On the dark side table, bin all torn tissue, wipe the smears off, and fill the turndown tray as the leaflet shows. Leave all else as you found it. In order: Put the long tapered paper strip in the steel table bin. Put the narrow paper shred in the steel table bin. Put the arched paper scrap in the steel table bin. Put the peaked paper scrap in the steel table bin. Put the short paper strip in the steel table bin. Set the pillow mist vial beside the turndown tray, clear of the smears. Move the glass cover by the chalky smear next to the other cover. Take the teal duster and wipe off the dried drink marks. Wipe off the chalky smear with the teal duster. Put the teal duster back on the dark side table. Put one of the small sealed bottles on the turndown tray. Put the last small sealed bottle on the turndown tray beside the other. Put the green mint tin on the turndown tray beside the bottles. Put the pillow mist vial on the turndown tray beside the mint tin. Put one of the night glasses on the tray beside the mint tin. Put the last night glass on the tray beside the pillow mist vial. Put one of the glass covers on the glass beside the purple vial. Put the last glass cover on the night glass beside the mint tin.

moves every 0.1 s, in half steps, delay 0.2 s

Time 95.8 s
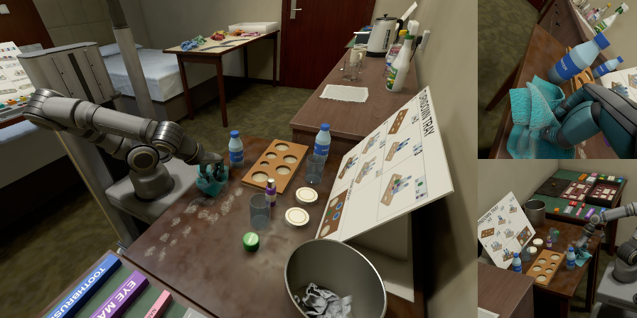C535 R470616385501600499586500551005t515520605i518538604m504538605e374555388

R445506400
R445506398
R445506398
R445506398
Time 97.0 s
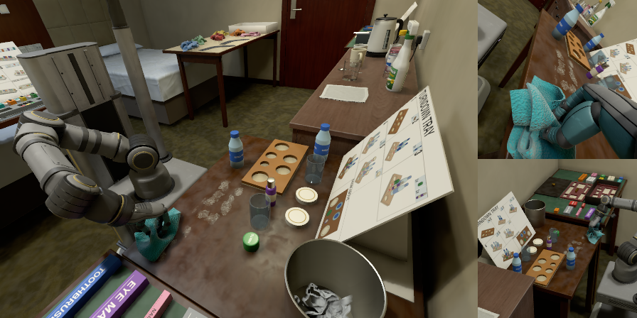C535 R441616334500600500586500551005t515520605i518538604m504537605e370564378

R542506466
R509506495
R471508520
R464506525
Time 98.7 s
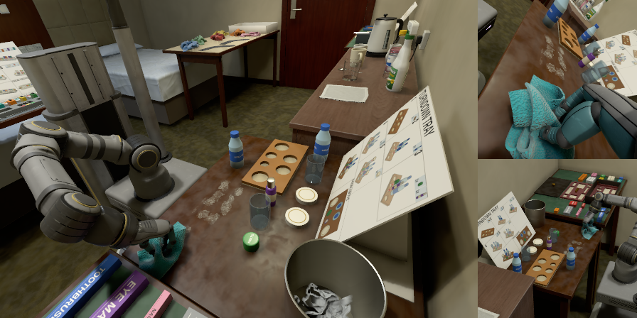C535 R452616329499600499586501551005t515520605i518538604m504537604e378564370

R549506601
R551508601
R553508601
R553506599
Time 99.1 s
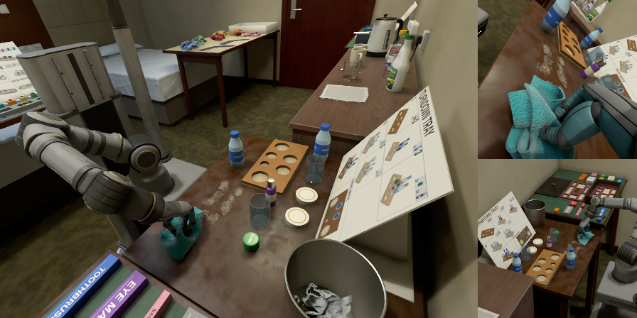C535 R462616345499600499586501551005t515519605i518538604m504537604e378560375

R553506599
R553508599
R553508599
R553508599
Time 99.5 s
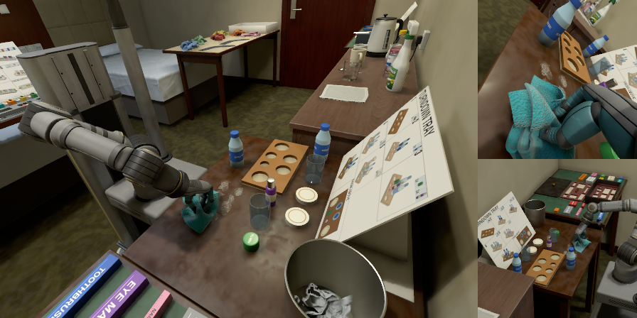C535 R472616365499600498586501551005t515519605i518538604m504537604e380555378

R553506599
R555508590
R557508560
R563508522
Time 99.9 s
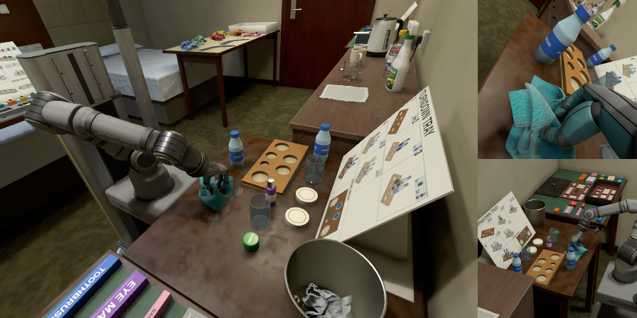C535 R482616381499600499586501551005t515519605i518538604m504537604e386551381

R567506476
R560506443
R525508419
R486508409
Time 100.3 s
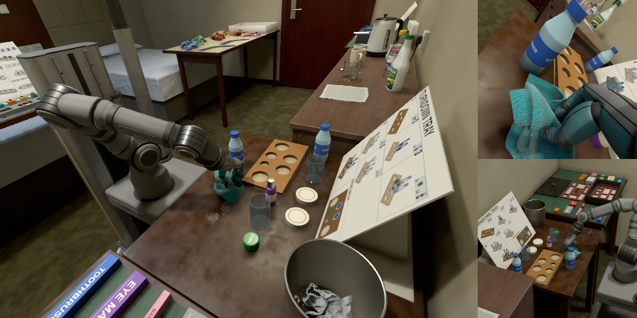C535 R491616379499600500586501551005t515520605i518538604m504537604e397548378

R457506402
R443506400
R439506399
R440508404
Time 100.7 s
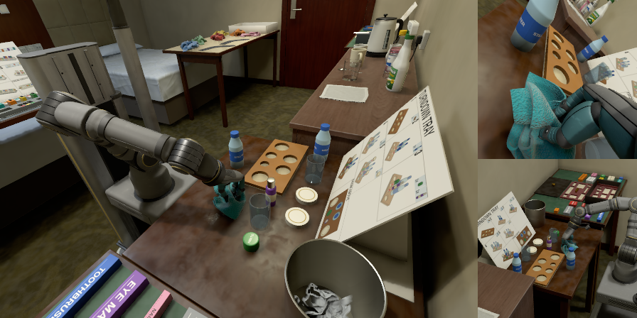C535 R485616361500600500586500551005t515520605i518538604m504537605e394552373

R444508408
R453508424
R478508462
R505506507
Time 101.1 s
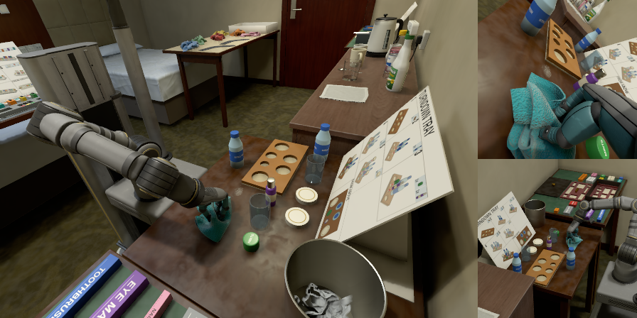C535 R477616347500600500586500551005t515520605i518538604m504537605e390556370

R531508549
R548508578
R558508594
R560506596
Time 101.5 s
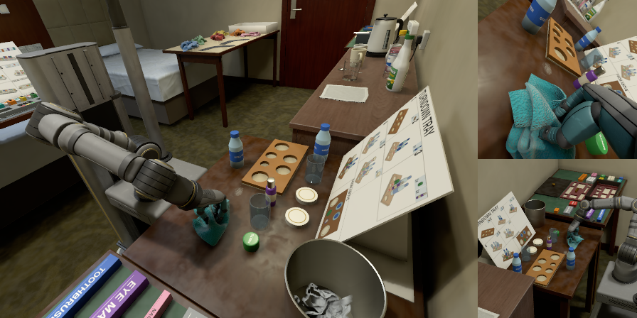C535 R481616355500600499586501551005t515519605i518538604m504537604e391554372

R560506596
R552508595
R526508591
R497506583
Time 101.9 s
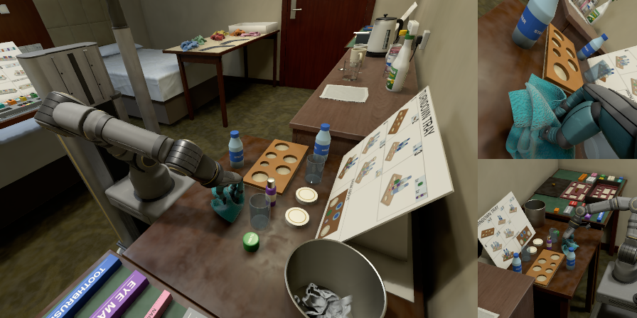C535 R491616369499600499586501551005t515519605i518538604m504537604e397550375

R469506568
R457508552
R467508531
hold
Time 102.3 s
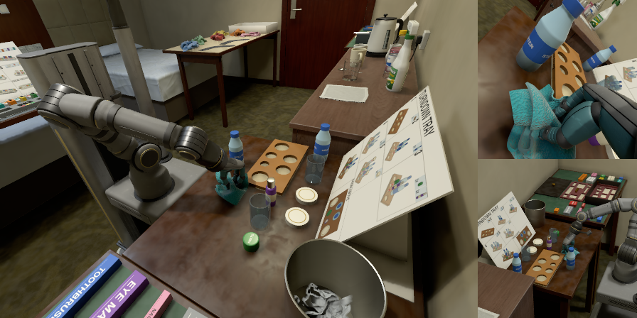C535 R487616383500600499586501551005t515520605i518538604m504537604e393548380

hold
hold
hold
hold
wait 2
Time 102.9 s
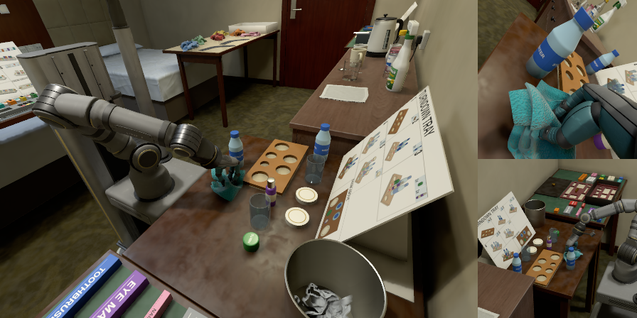C535 R486616384500600499586500551005t515520605i518538604m504537604e391548381

hold
hold
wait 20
R484508512
R461508530
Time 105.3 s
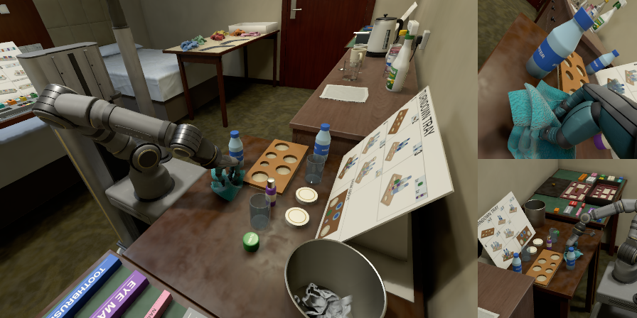C535 R486616384500600499586500551005t515520605i518538604m504537604e391548381

R441508543
R430508544
R440508531
R463508516
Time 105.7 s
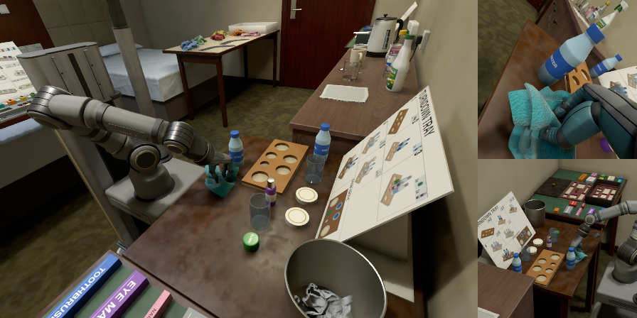C535 R477616391501600499586500551005t515520605i518538604m504537604e381551385

hold
hold
hold
hold
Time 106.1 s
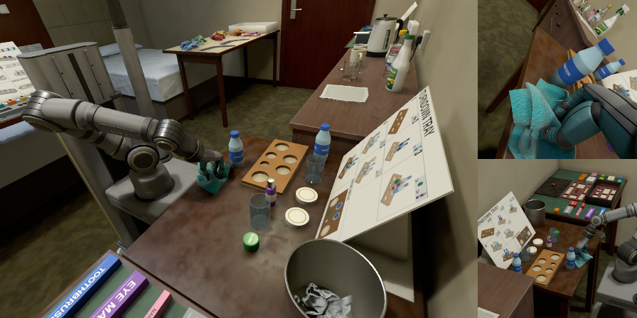C535 R474616392500600499586500551005t515520605i518538604m504537604e377553386

hold
hold
hold
hold
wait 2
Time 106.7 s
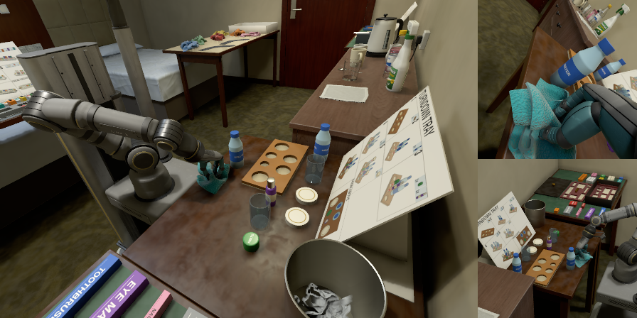C535 R474616392500600499586500551005t515520605i518538604m504537604e377553386

hold
hold
hold
hold
hold
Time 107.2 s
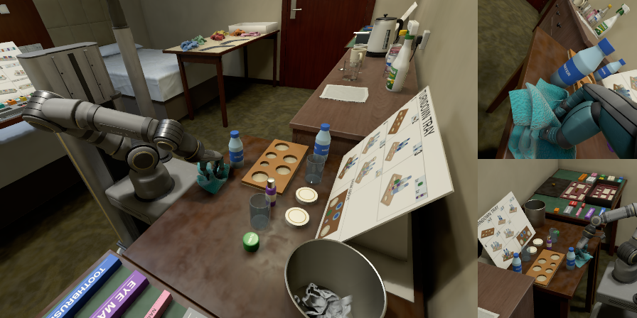C535 R474616392500600499586500551005t515520605i518538604m504537604e377553386

hold
hold
hold
hold
hold
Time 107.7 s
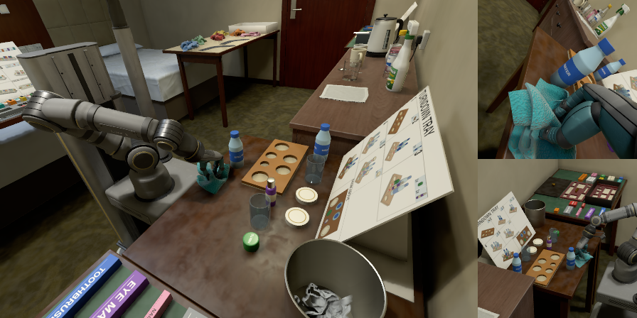C535 R474616392500600499586500551005t515520605i518538604m504537604e377553386

hold
hold
hold
hold
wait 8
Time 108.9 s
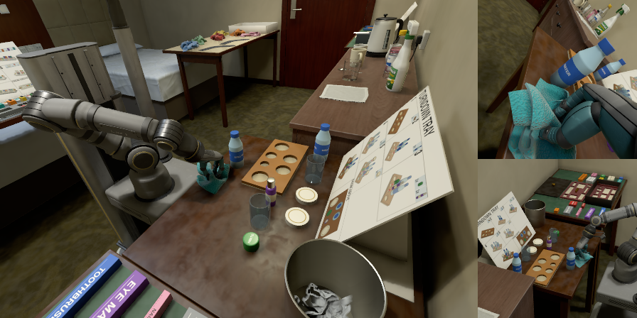C535 R474616392500600499586500551005t515520605i518538604m504537604e377553386

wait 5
R498474502
R493446505
R484410512
R474394526
R475406557502506500500
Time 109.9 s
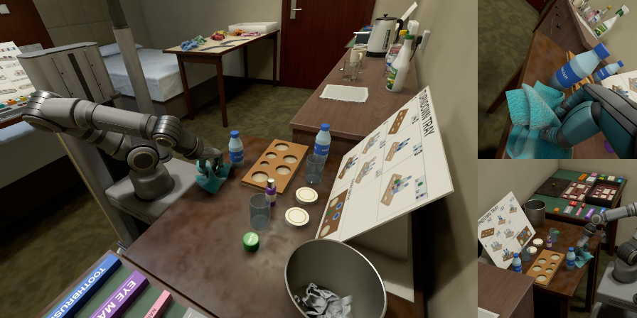C535 R473610392500600499586501551005t515520605i518538604m504537604e374554388

R486438591502512500500
R500480626502518502500
R511510648502520502500
R522534655504522501500
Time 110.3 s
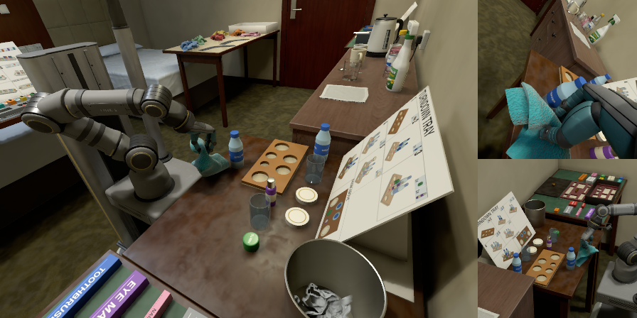C535 R469595404500600499589500546005t515520605i518538604m504537604e370556394

R535546651504522501500
R559548627504522501500
R582544596504520501500
R609534541
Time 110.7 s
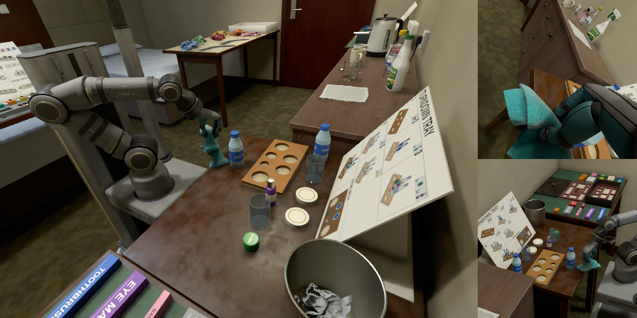C535 R476602434499600499595502532005t515520605i518538604m504537605e377548402

R625526493
R619524464
R595528462
R557540475
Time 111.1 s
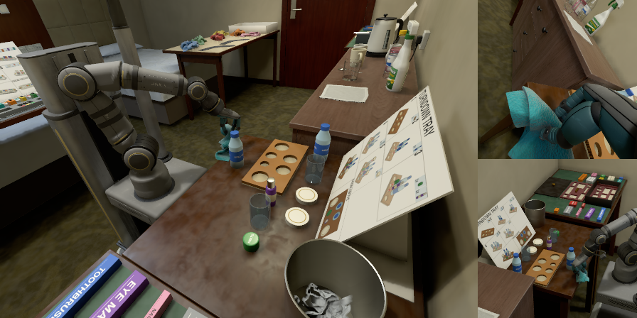C535 R493606438498600500596502527005t514520605i518538604m504537605e399539409

R527546486
R507536493
hold
hold
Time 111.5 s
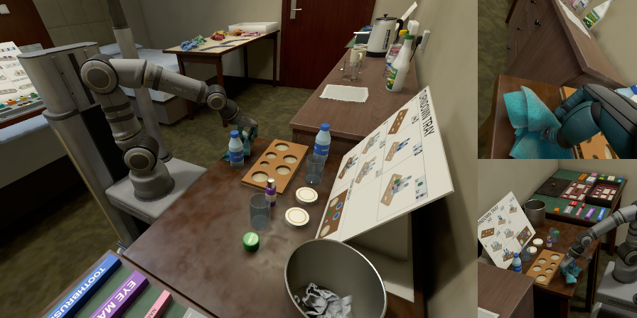C535 R503613434499600501596501527005t514520605i518538604m504537605e408537409

R500502498
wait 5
R517502509
R531502519
R543500525
